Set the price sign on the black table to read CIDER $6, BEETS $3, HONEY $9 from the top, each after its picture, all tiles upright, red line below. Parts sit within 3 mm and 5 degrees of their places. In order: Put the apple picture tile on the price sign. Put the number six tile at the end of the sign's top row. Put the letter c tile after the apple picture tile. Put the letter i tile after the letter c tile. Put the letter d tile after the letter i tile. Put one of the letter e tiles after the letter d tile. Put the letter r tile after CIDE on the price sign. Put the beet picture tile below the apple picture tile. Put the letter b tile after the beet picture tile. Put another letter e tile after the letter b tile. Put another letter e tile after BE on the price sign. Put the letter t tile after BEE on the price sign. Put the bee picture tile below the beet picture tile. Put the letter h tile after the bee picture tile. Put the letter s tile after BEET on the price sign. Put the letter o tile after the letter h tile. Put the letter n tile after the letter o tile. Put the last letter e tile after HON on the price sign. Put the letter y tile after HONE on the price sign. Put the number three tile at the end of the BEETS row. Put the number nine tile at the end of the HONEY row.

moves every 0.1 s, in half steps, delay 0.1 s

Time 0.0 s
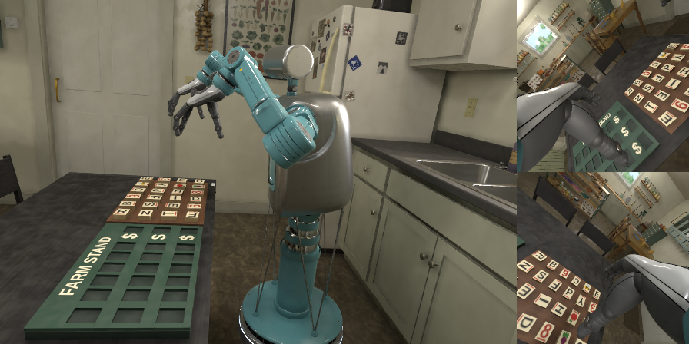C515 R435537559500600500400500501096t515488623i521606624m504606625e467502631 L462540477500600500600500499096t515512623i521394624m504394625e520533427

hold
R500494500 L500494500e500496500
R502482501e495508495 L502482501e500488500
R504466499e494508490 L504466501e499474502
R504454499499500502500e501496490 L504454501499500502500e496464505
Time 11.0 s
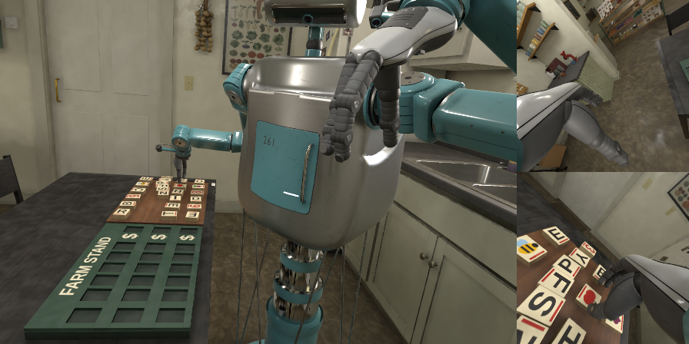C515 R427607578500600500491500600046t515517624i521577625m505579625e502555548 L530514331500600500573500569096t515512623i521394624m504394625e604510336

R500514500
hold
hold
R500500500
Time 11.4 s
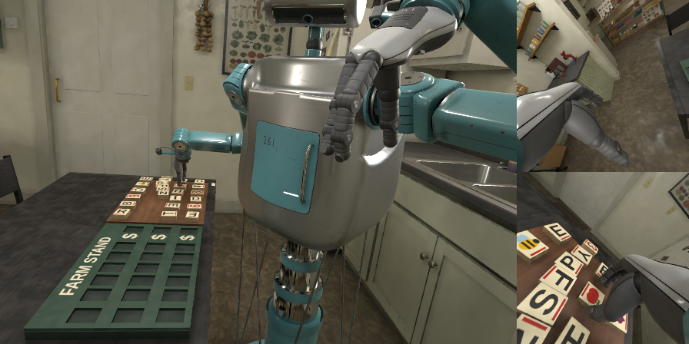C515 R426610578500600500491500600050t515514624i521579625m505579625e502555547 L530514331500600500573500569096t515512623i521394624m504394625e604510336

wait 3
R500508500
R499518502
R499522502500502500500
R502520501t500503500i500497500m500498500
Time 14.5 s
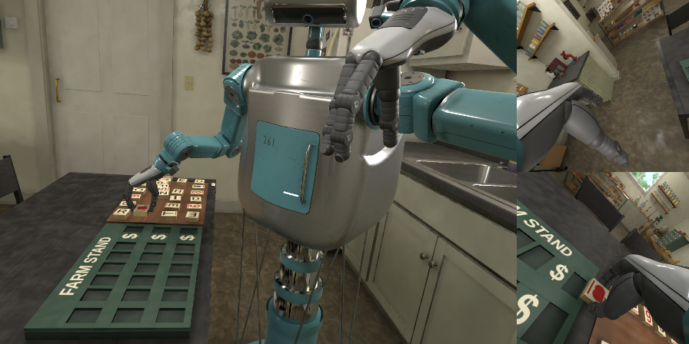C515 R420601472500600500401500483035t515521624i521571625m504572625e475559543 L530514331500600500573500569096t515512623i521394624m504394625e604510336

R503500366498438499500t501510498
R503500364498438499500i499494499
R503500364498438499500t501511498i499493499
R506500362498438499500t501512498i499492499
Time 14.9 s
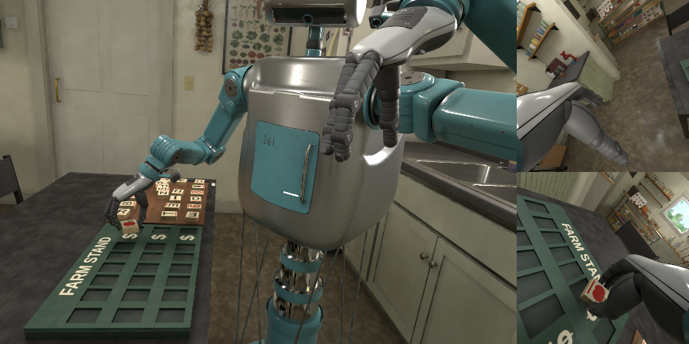C515 R421601443500600501419500441036t515521624i521571625m504572625e458564528 L530514331500600500573500569096t515512623i521394624m504394625e604510336

R508498363498438499500m500496499
R510498363498438499500
R512498364498438499500t501511498
R513500365498438499500
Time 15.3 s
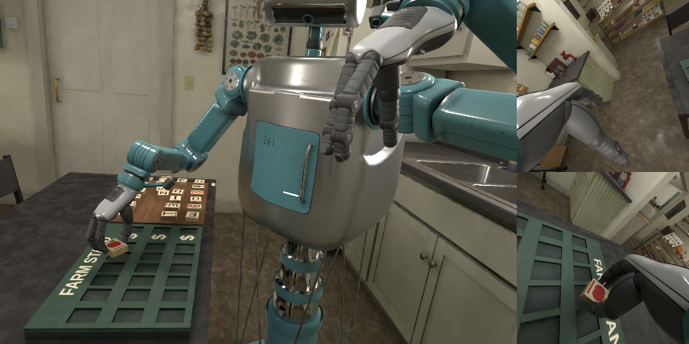C515 R423601415500600501453501412036t515521624i521571626m504572625e446565506 L530514331500600500573500569096t515512623i521394624m504394625e604510336

R513500366498440499500t501510498i500493498m500497499
R514500371498442499500t501509499
R514502383498448499500i500494499
R512508399498456499500t501511498i500493499
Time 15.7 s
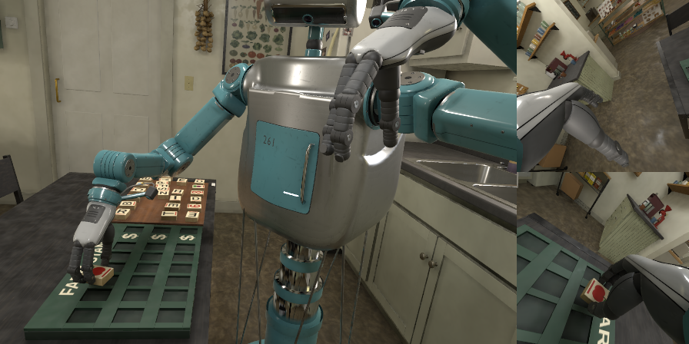C515 R426602388500600501494501400036t515521624i521571625m504572625e440561482 L530514331500600500573500569096t515512623i521394624m504394625e604510336

R508514427498468499500
R507520454498480499500
R504522478498490499500t500510498
R500520494
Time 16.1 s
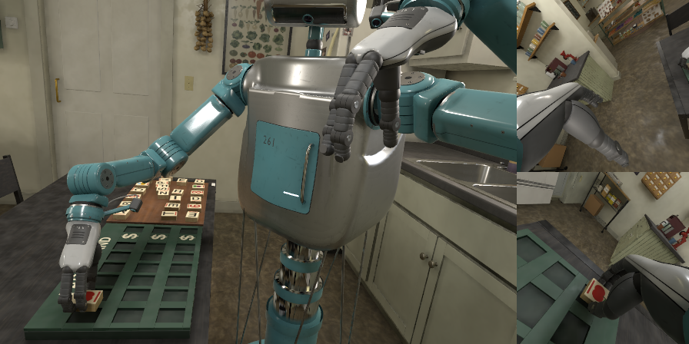C515 R428606377500600500511500401036t515521624i521571626m504572625e441558469 L530514331500600500573500569096t515512623i521394624m504394625e604510336

hold
R500504500
hold
hold
hold
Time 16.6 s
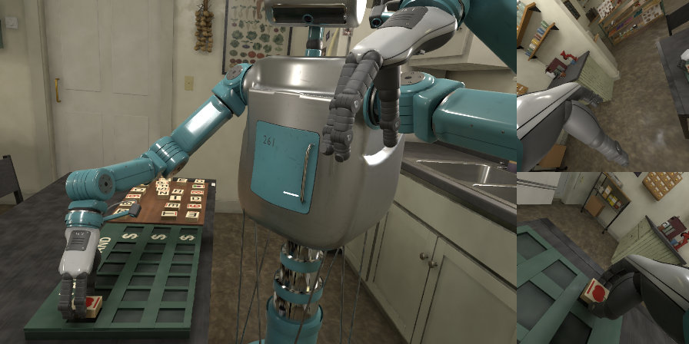C515 R428607377500600500511500401036t515521624i521571626m504572625e441558469 L530514331500600500573500569096t515512623i521394624m504394625e604510336

R498504501500502500500
R498508501500504500500
R498512501
R500510500
R500508500
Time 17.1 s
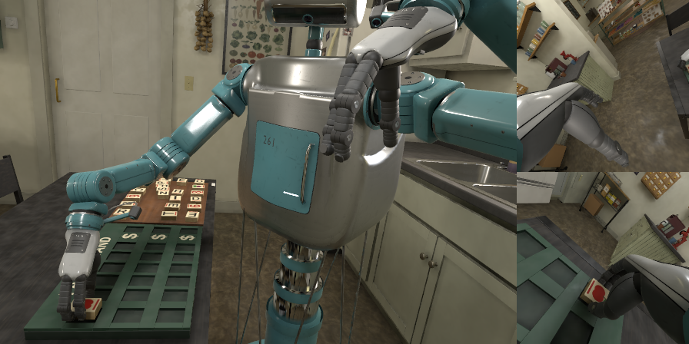C515 R427609377500600500509500400036t515521624i521571626m504572625e442559470 L530514331500600500573500569096t515512623i521394624m504394625e604510336

R500508500
R500506500
R500504500
R500504500
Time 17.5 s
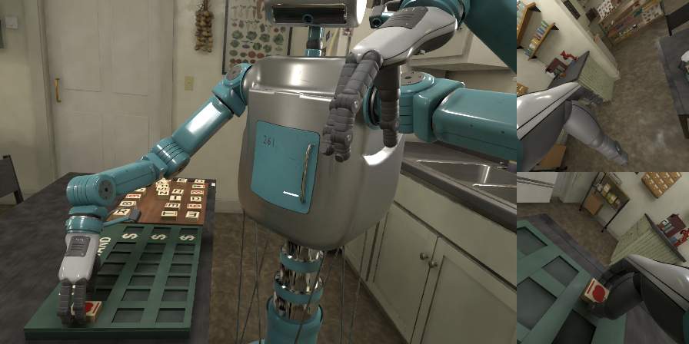C515 R427611377500600500509500400036t515521624i521571626m504572625e442559469 L530514331500600500573500569096t515512623i521394624m504394625e604510336

hold
R500502500
R500504500
hold
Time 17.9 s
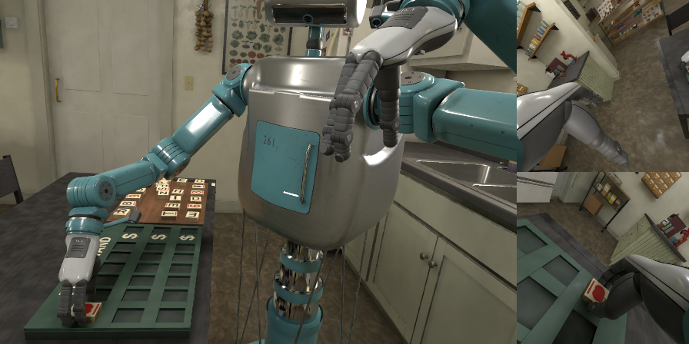C515 R427611377500600500509500400036t515521624i521571626m504572625e442559469 L530514331500600500573500569096t515512623i521394624m504394625e604510336

R499504502
R499506502
R500500500
hold
R500500500
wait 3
R499500502t501507499i500496499m500498500
R499498502t500502500i500499500m500499500
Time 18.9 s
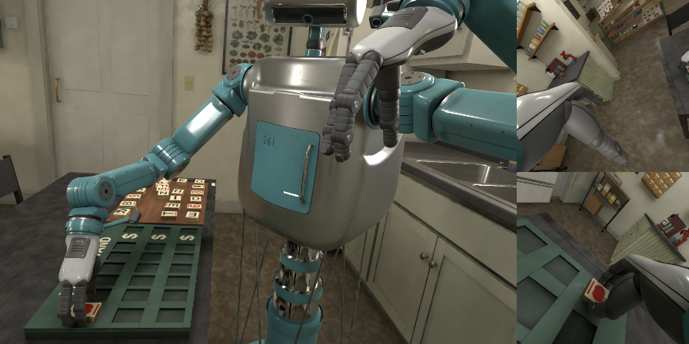C515 R427611377500600500509500400036t515521624i521571626m504572625e442559469 L530514331500600500573500569096t515512623i521394624m504394625e604510336

Rt500499500i500501500m500501500
R500498500t500499500i500501500m500501500
R500490500t500498500i500502500m500502500
R499480502500502500500t500498500i500502500m500503500
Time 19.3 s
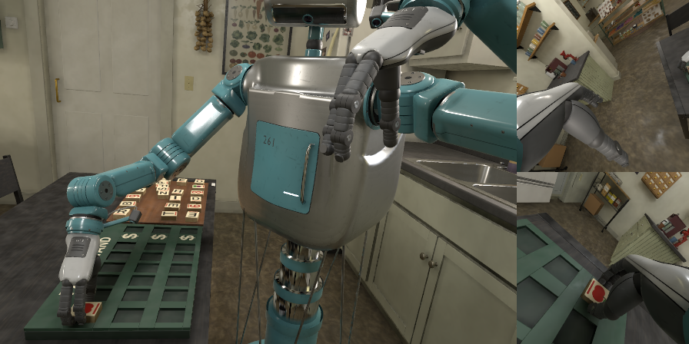C515 R427610377500600500509500400040t515519624i521573626m504574625e442559470 L530514331500600500573500569096t515512623i521394624m504394625e604510336

R496474515500510500500t500495500i500506500m500506500
R492472535500518500500m500504500
R486472565500532500500
R480474592500546500500m500501500
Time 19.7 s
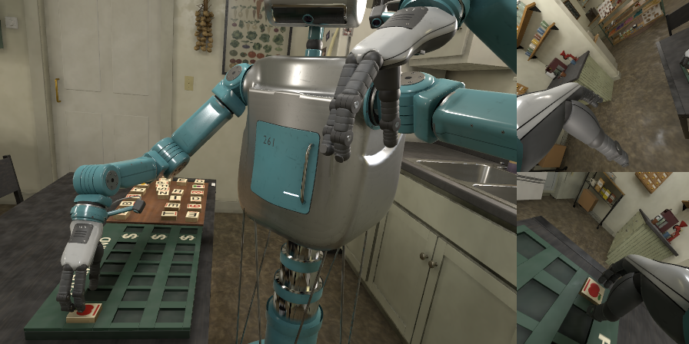C515 R426604385500600500495500400049t514514624i521579626m504579625e441561479 L530514331500600500573500569096t515512623i521394624m504394625e604510336

R477482612500556500500t501500500
R474488621500562500500
R473492625501566498500
R472496627502566499500
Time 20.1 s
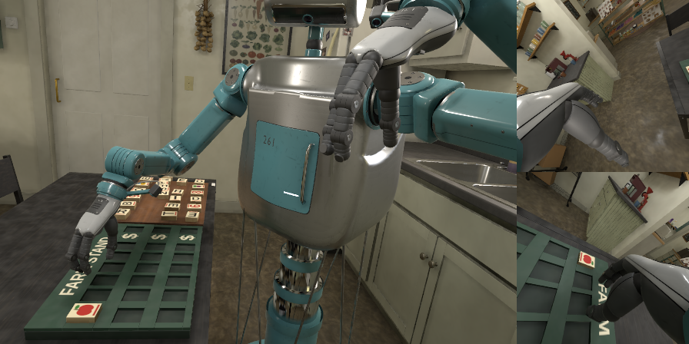C515 R420601410500600499453499412050t515514624i521579626m504579625e445565503 L530514331500600500573500569096t515512623i521394624m504394625e604510336

R472500627502566501500
R472502627502566501500
R472502627500566500500
R472502627501566498500
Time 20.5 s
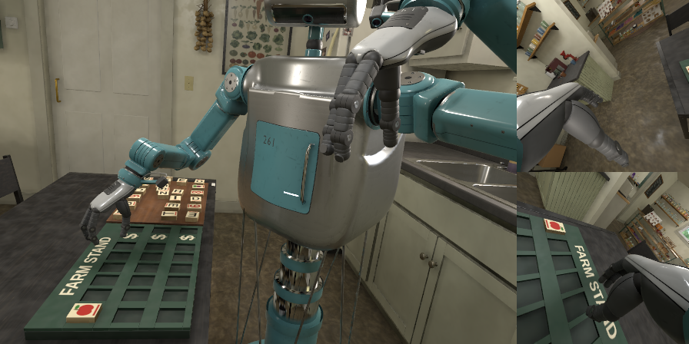C515 R415601437500600499417499444050t515514624i521579626m504579625e453564522 L530514331500600500573500569096t515512623i521394624m504394625e604510336

R472502627502566499500
R472502629502566499500
R472502629502566501500
R472504629502566501500
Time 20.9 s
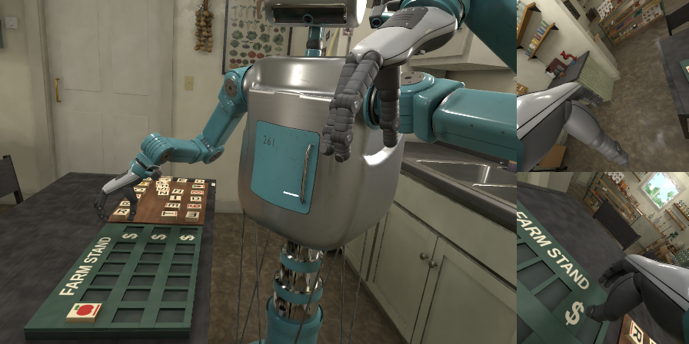C515 R409601465500600499401500489050t515514624i521579626m504579625e463561535 L530514331500600500573500569096t515512623i521394624m504394625e604510336

R474504628502568499500
R474504630502568499500
R474504630502566499500
R472504629502566499500
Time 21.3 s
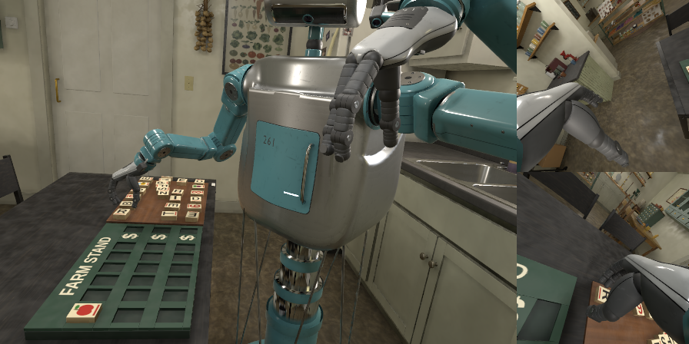C515 R403600492499600499407500537050t515514624i521579626m504579625e473561540 L530514331500600500573500569096t515512623i521394624m504394625e604510336

R472504629501566498500e520504502
R474506630501568498500e511504499
R474508630502568499500e499504496
R474512628502566499500e490506491
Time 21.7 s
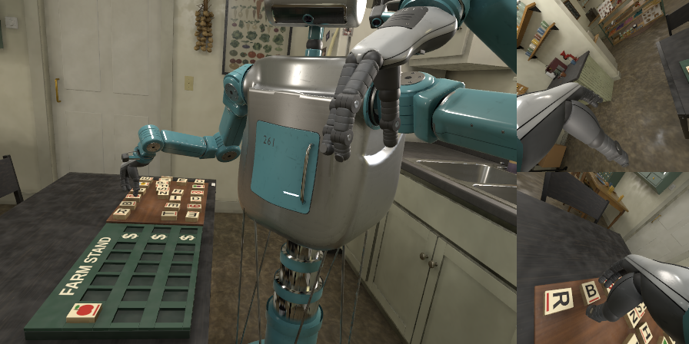C515 R397601520499600500435500576050t515514624i521579626m504579625e475561540 L530514331500600500573500569096t515512623i521394624m504394625e604510336

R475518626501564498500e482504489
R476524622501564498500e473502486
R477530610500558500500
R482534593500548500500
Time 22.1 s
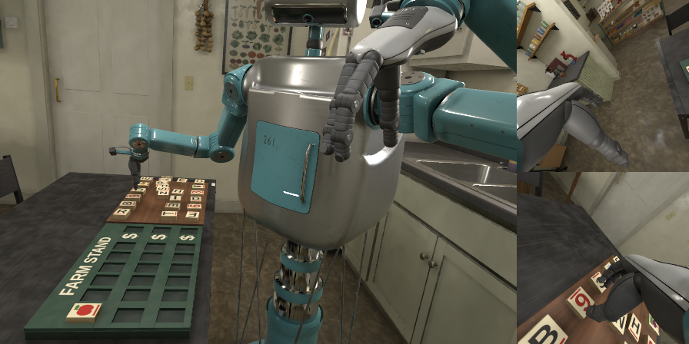C515 R392604545499600500475500597050t515514624i521579626m504579625e470562538 L530513331500600500573500569096t515512623i521394624m504394625e604510336

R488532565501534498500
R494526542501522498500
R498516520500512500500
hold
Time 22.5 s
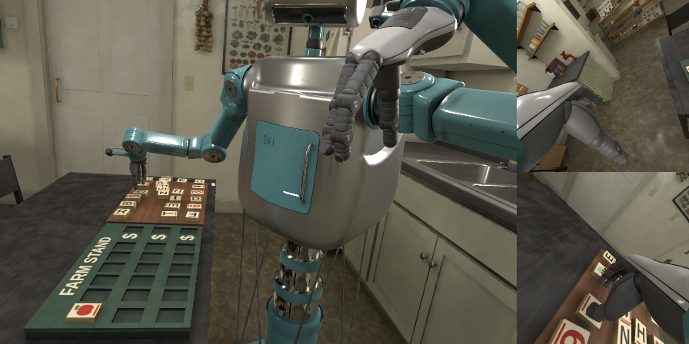C515 R390609556500600500494500600050t515514624i521579626m504579625e465561536 L530514331500600500573500569096t515512623i521394624m504394625e604510336

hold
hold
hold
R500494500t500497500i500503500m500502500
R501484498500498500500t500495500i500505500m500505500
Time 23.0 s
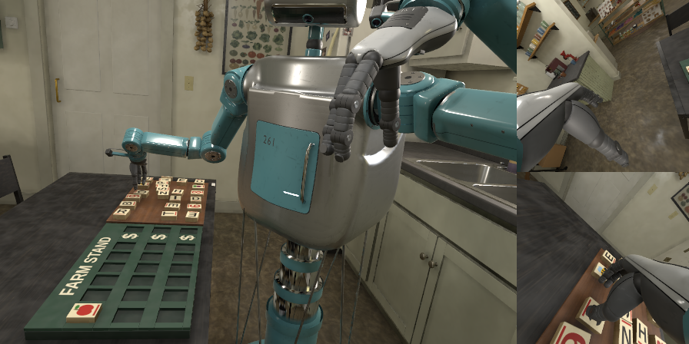C515 R390609556500600500494500600051t515514624i521580626m504580625e465561536 L530514331500600500573500569096t515512623i521394624m504394625e604510336

R501478496500490500500
R500476492501480498500
R500476485500462500500
R502478480500446500500e542484537
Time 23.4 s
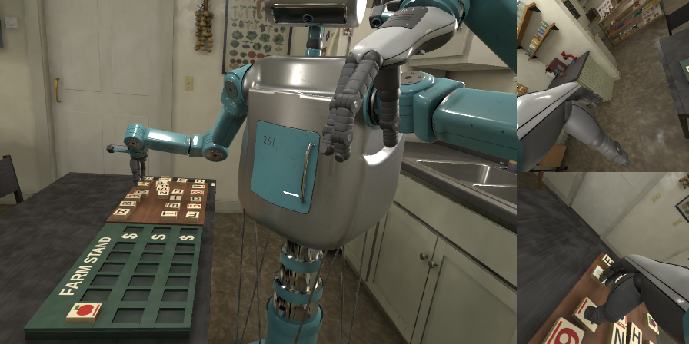C515 R390604554500600500478500598059t515510624i521584626m504584625e469560539 L530514331500600500573500569096t515512623i521394624m504394625e604510336

R505484476498434499500e548478543
R504490472498428499500e551476541
R504494470500424500500e549474539
R502496471500424500500e543468537
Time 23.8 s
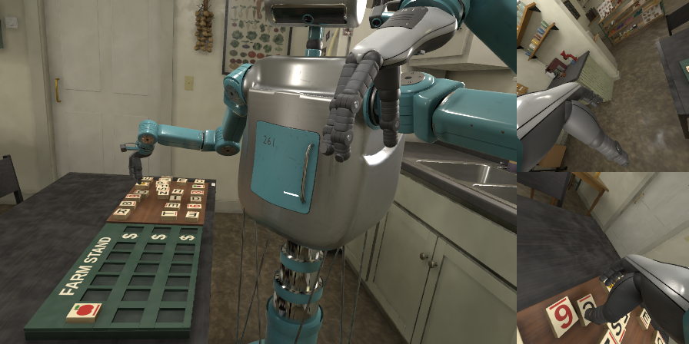C515 R391601548500600501432500574059t515510624i521584626m504584625e479555548 L530514331500600500573500569096t515512623i521394624m504394625e604510336

R502500471498424499500e538462536
R502506471498424501500e528458535
R504512472499426502500e517456534
R503518474500428500500
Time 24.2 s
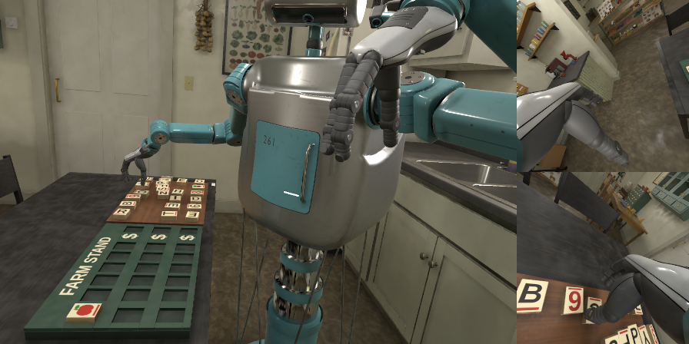C515 R392602542500600501403500526059t515510624i521584626m504584625e485546555 L530514331500600500573500569096t515512623i521394624m504394625e604510336

R503526476498436499500
R502530480498446499500
R500526485500460500500
R500518492500474500500
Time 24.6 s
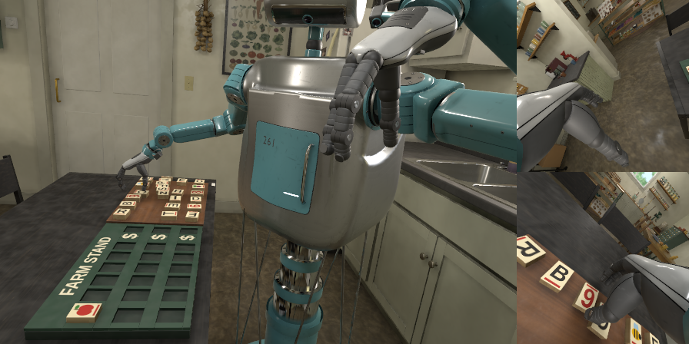C515 R392608537500600500401500486059t515510624i521584626m504584625e482538560 L530513331500600500573500569096t515512623i521394624m504394625e603510336

R501510496
hold
R500500500499500502500
hold
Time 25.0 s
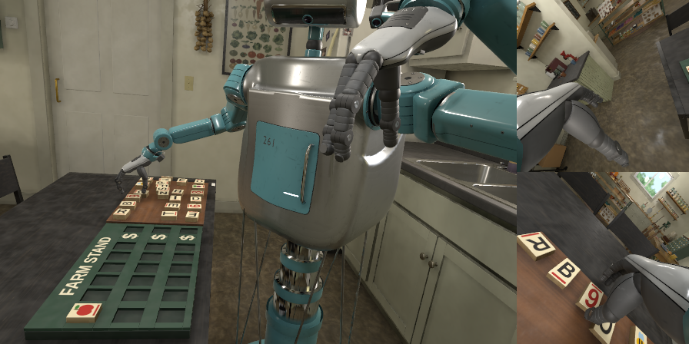C515 R392609537500600500402500481059t515510624i521584626m504584625e481537560 L530514331500600500573500569096t515512623i521394624m504394625e603510336

R500500500500500500500
R500502500
R500510500
R498518499
R500522500500498500500
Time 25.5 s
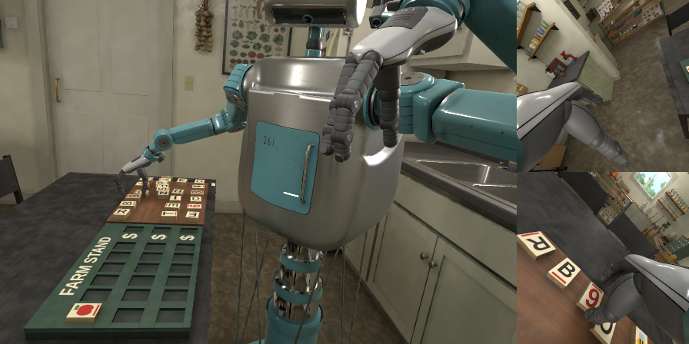C515 R392610537500600500402500481059t515510624i521584626m504584625e481538560 L530514331500600500573500569096t515512623i521394624m504394625e603510336

R500520500t500504500i500498500m500497500
R500514500t500506500i500496500m500495500
R500510500i500495500m500495500
Rt500505500i500495500m500495500
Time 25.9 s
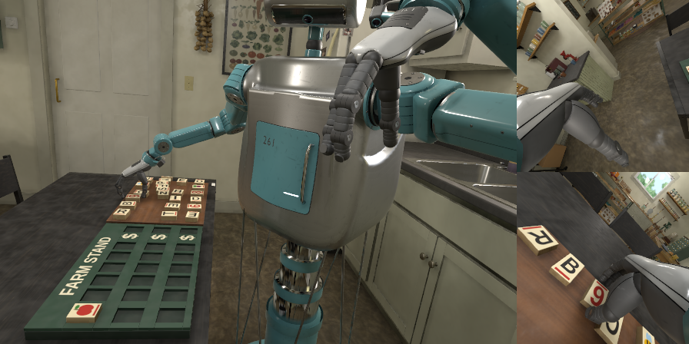C515 R392614536500600500402500480052t515514624i521581626m504581625e480539559 L530514331500600500573500569096t515512623i521394624m504394625e603510336

R500500500t500499500i500499500m500499500
R500488500t500508499i500495499m500497499
R501474498t501520497i500488498m500494499
R502464492500490500500t502527494i499484497m500491498e504482509
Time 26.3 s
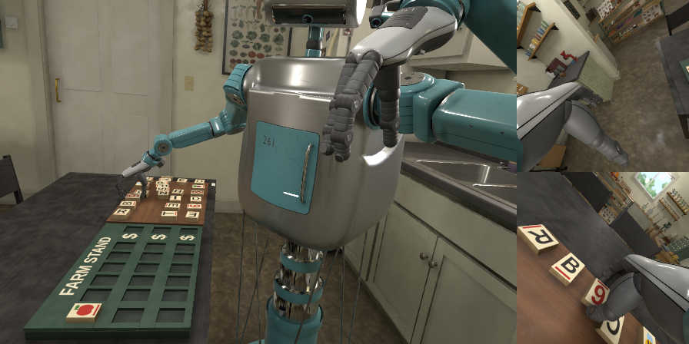C515 R392613537500600500402500480046t515516624i521577625m504578625e481538560 L530514331500600500573500569096t515512623i521394624m504394625e603510336

R507460483500478500500t502522495i499486497m500492498e506484508
R513460468500460500500t502520496i499486498m500491498e505494504
R517464455500442500500t501516497i500488498m500492498e503506497
R522472446500428500500t501514498i500490499m500493499e488502497
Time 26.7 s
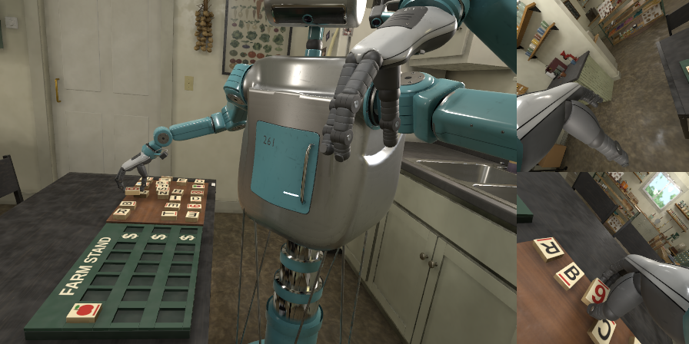C515 R394605532500600500409500459045t515518624i521577625m504577625e482537561 L530514331500600500573500569096t515512623i521394624m504394625e604510336

R523480440498422499500t500512498i500492499m500495499e471494498
R524490438498418499500t500510498i500493499m501496499
R524496438500416500500t500509498i500494499
R524498438500416500500t500509499
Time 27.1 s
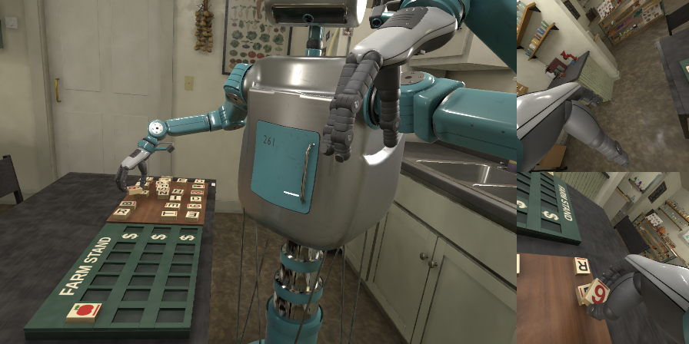C515 R399601519500600500446500416046t515517624i521577625m504577625e474536560 L530514331500600500573500569096t515512623i521394624m504394625e604510336

R524500436500418500500t500510499
R524500438500418500500t500512498i500493499
R524500438500418500500t501513498e424484476
R524500438500418500500m500496499
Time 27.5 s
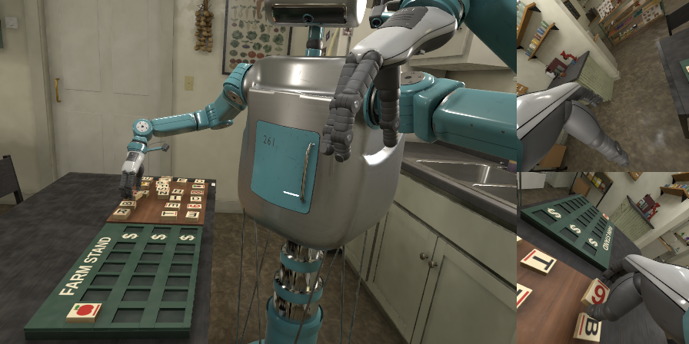C515 R404601505500600500504500400046t515516624i521577625m505577625e460534555 L530514331500600500573500569096t515512623i521394624m504394625e604510336

R524500436500418500500
R523498440500422500500
R522498444500424500500
R522500446501428498500
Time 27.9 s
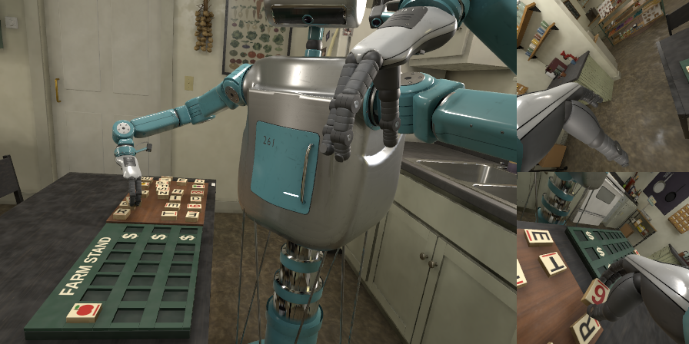C515 R409601492499600500560501420045t515517624i521577625m504577625e444530547 L530514331500600500573500569096t515512623i521394624m504394625e603510336

R521500448501430498500
R522500446498430499500
R523502442498426499500
R521504441500428500500
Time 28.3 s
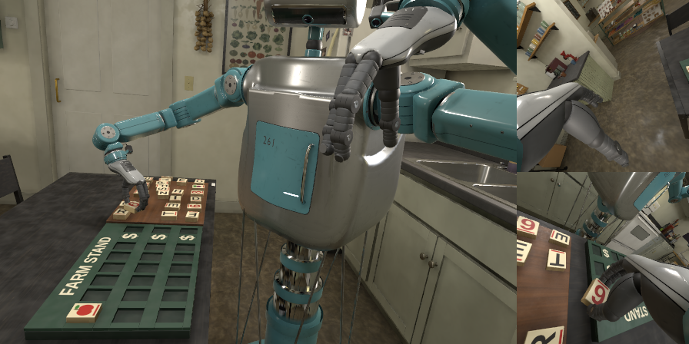C515 R414601481500600500592500461045t515517624i521577625m504577625e436539533 L530514331500600500573500569096t515512623i521394624m504394625e603510336

R517506447500436500500e475532428
R516512459500448500500e478514444
R512520472500464500500e484508460
R507524483500480500500e491504474
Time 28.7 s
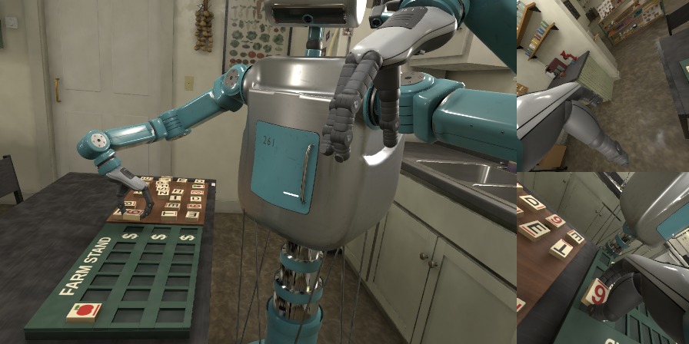C515 R417603471500600500600500505045t515517624i521577625m504577625e431544521 L530514331500600500573500569096t515512623i521394624m504394625e604510336

R502524492e495500488
R501518498e499498498
R500508500498500499500
hold
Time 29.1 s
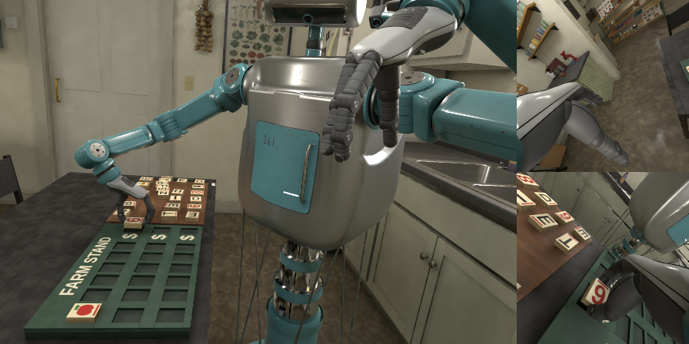C515 R418608469500600500599500511045t515517624i521577625m504577625e431544519 L530514331500600500573500569096t515512623i521394624m504394625e604510336

R500500500
hold
R499502502
R498506501
R498512501
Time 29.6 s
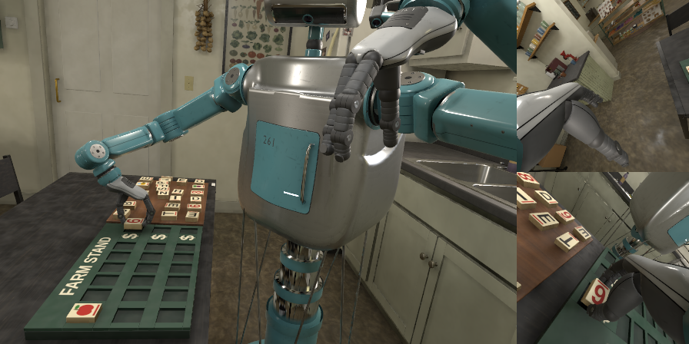C515 R418608470500600500599500511045t515517624i521577625m504577625e431544519 L530514331500600500573500569096t515512623i521394624m504394625e604510336

R500516500
R500514500t501507500i500496500m500497500
R500510500t500501500i500499500m500499500
Rt500499500i500501500m500501500
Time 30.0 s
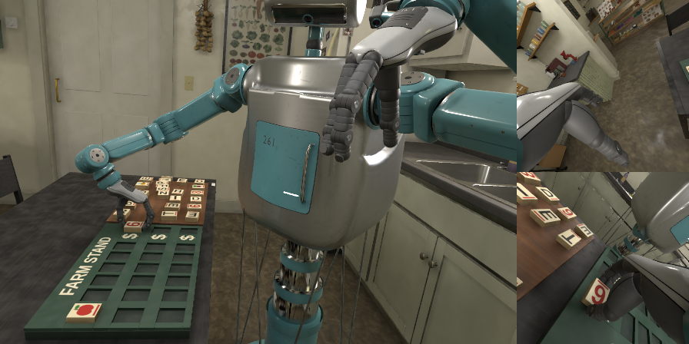C515 R418611470500600500599500511047t515516624i521577625m504577625e431545518 L530514331500600500573500569096t515512623i521394624m504394625e604510336

Rt500499500i500502500m500502500
R500496500t500498500i500502500m500503500
R500486500t500498500i500503500m500503500
R493476504500504500500t500495500i500505500m500505500
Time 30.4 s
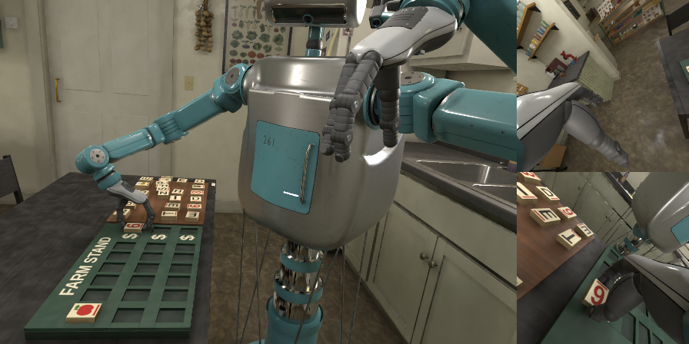C515 R418610470500600500599500511052t515513624i521580625m504580625e431545519 L530514331500600500573500569096t515512623i521394624m504394625e604510336

R481470515500512500500
R480474519500516500500
R488488513e506500510
Re511518499
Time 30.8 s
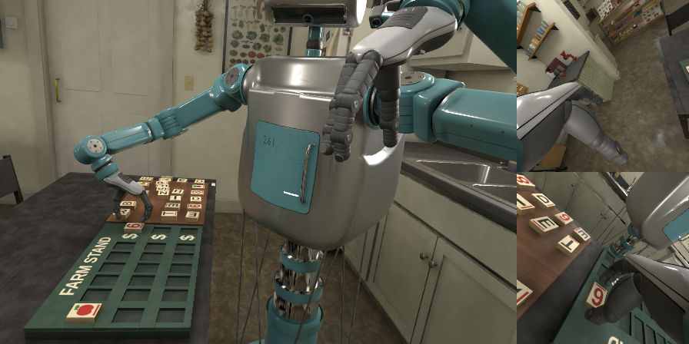C515 R414605473500600500600500503059t515509624i522584625m504584625e431542522 L530513331500600500573500569096t515512623i521394624m504394625e604510336

R494498507500506500500t500505500i500496500m500497500e515522500
R470488533500530500500i499497500m500499500e512502522
R446480559500556500500t501516498i499491499m500495499
R438482574500574500500t500502500i500499500m500499500
